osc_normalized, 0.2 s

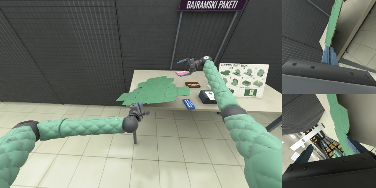R 987 -419 231, 13 92 -36, -40 -28 -87, 110. L 676 -47 126, 91 -34 -22, -30 -22 -93, 2. Base. Camera 150 -9 644, 78 -6 -63, -7 -100 0

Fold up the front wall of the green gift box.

[0.000, 0.000, 0.000, 0.000, 0.000, 0.000, -1.00, -0.082, 0.087, 0.136, -0.082, 0.084, -0.116, 1.00, 0.000, 0.000, 0.000]
